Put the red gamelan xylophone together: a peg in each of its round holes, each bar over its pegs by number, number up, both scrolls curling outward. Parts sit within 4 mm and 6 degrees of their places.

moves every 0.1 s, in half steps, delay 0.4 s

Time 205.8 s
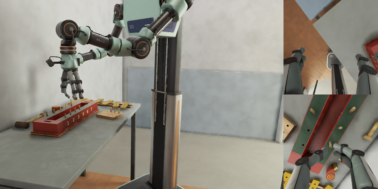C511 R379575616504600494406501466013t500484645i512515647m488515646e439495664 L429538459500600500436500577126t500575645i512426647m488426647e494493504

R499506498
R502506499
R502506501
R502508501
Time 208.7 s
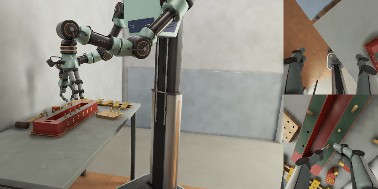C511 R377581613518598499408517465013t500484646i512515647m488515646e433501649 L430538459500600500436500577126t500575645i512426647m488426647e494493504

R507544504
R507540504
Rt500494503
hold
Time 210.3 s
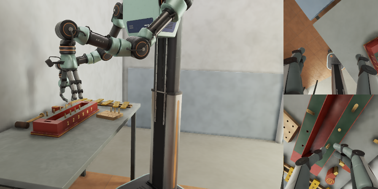C511 R377579614517598499408516465018t500480648i512515647m488515646e434500652 L429538459500600500436500577126t500575645i512426647m488426647e494493504

R610498524495486509500
R608498524495486509500
R612498525495486509500
R610498524493486508500
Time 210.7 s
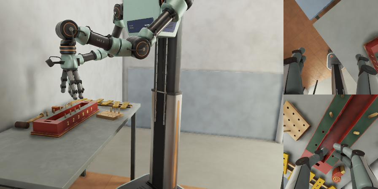C511 R396576618511599498411509456014t500483646i512515647m488515646e445493670 L429538460500600500436500577126t500575645i512426647m488426647e494493504

R610502524493486508500
R608506524495484509500
R602512522495484509500
R588522520495486509500
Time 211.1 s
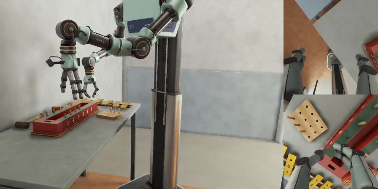C511 R419576623504600495415501447014t500484646i512515647m488515646e456480685 L429538459500600500436500577126t500575645i512426647m488426647e494493504

R570538517
R549552510
R528552504
R510540501
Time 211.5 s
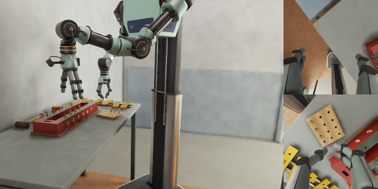C511 R439579627498600491422493438014t500484646i512515647m488515646e474475689 L429538460500600500436500577126t500575645i512426647m488426647e494493504

R502522501
R501508502
hold
R502500501
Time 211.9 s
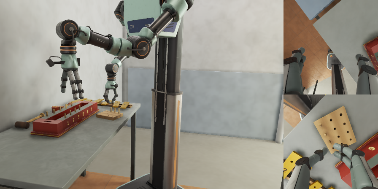C511 R446589629497600491423492437014t500484646i512515647m488515646e487482683 L429538459500600500436500577126t500575645i512426647m488426647e494493504

hold
hold
hold
R502508499
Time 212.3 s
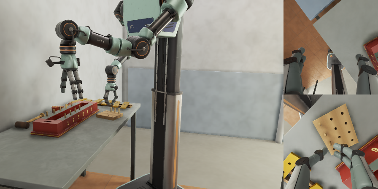C511 R446590629498600491423492437014t500484646i512515647m488515646e488483682 L429538459500600500436500577126t500575645i512426647m488426647e494493504

R502518499
R502522499
R502520499
R502520499
R501516498
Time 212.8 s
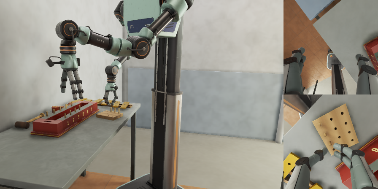C511 R446592629498600491423492437014t500484646i512515647m488515646e489484680 L429538459500600500436500577126t500575645i512426647m488426647e494493504

R502510501
R502504501
hold
hold
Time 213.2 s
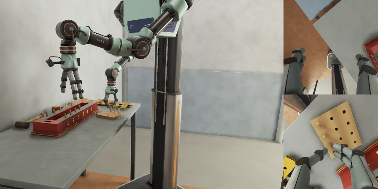C511 R446596628498600491423492437014t500484646i512515647m488515646e490487677 L429538459500600500436500577126t500575645i512426647m488426647e494493504

hold
hold
hold
hold
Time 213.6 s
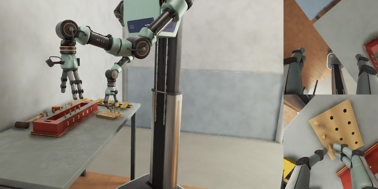C511 R446597628498600491423492437014t500484646i512515647m488515646e490488677 L429538459500600500436500577126t500575645i512426647m488426647e494493504

Rt500506500i500495500m500496500
R501498502
Rt500506500i500495500m500495500
Rt500506500i500495500m500495500
Rt500506500i500495500m500495500
Rt500500499i500500499m500495500
Rt500503498i500497498m500499499
Rt500506497i500494498m500498499
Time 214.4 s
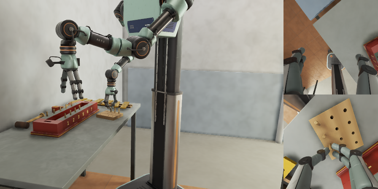C511 R446597629498600491423492437002t500490646i512510647m488510647e490488677 L429538459500600500436500577126t500575645i512426647m488426647e494493504

Rt500510496i500492497m500497498
Ri500491497
hold
Rt500507497i500490496m500498499
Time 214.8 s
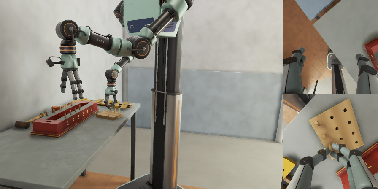C511 R446597629498600491423492437000t500492646i512510647m488506646e490488677 L429538459500600500436500577126t500575645i512426647m488426647e494493504

hold
hold
Rt500511495i500487495m500495498
R502496501t500515492i500484492m500492496
R502482501i500483492
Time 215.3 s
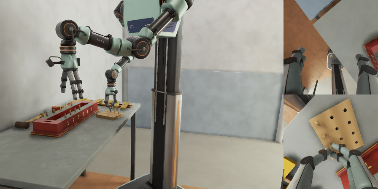C511 R446597629498600491423492437000t500494645i512510647m488504645e490488677 L429538459500600500436500577126t500575645i512426647m488426647e494493504

R504466501
R504452501
R500438500
R492424498
R481416492
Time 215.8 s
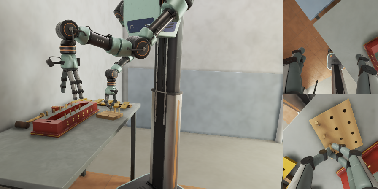C511 R446595628498600491422492437000t500495645i512510647m488502644e489485679 L429538459500600500436500577126t500575645i512426647m488426647e494493504

R461424484
R437440475
R418460467
R407476462
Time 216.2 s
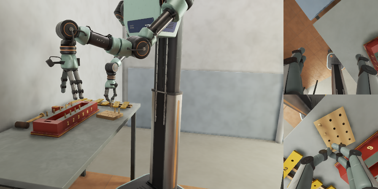C511 R445581628497600491423492437000t500495645i512510647m488502644e478474689 L430538459500600500436500577126t500575645i512426647m488426647e494493504

R406490464
R405496463
R410504465
R422510468
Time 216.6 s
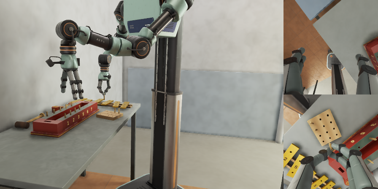C511 R430570623498600491423493437000t500495645i512510647m488502644e456471690 L429538459500600500436500577126t500575645i512426647m488426647e494493504

R438522475
R455530482
R478528491t500513493i500482491
R495522496
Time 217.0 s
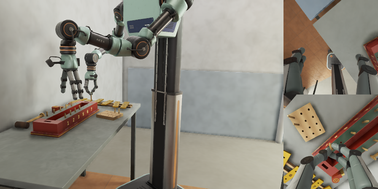C511 R410570615498600491422493437000t500495645i512510647m488502644e451484681 L429538459500600500436500577126t500575645i512426647m488426647e494493504

R504514501
R501508502
R499506502
R499506502
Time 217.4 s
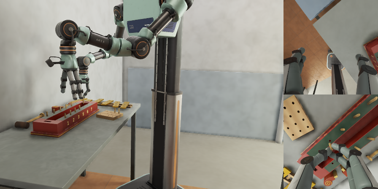C511 R401576612498600491423493437000t500495645i512510647m488502644e453493673 L429538459500600500436500577126t500575645i512426647m488426647e494493504

R502504501
hold
hold
R502498501
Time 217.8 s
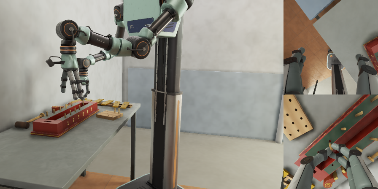C511 R401579612498600491423492437000t500494645i512510647m488502644e454494672 L429538460500600500436500577126t500575645i512426647m488426647e494493504

hold
R502498501
hold
hold
hold
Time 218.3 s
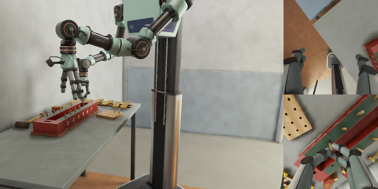C511 R400579612498600491423492437000t500494645i512510647m488502644e454494672 L429538459500600500436500577126t500575645i512426647m488426647e494493504

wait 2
R507500498497498503500
R509504497493500504500
R509506497493500504500
R506506500495500503500
R504506499
R504504499
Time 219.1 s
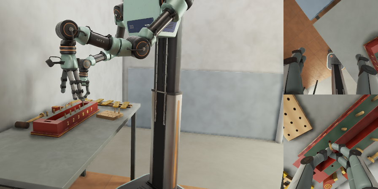C511 R401580612496599488423489437000t500494645i512510647m488502644e455494673 L429538459500600500436500577126t500575645i512426647m488426647e494493504

R502506499
R502506501
Rt500512494i500481491
R504504501
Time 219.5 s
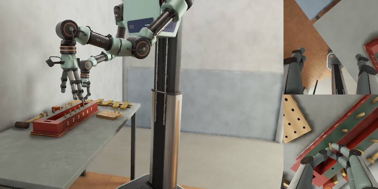C511 R402581612495599486423487437000t500494645i512510647m488502644e456494673 L429538460500600500436500577126t500575645i512426647m488426647e494493504

hold
R504504501500500500500
hold
Rt500509496i500485494m500495498
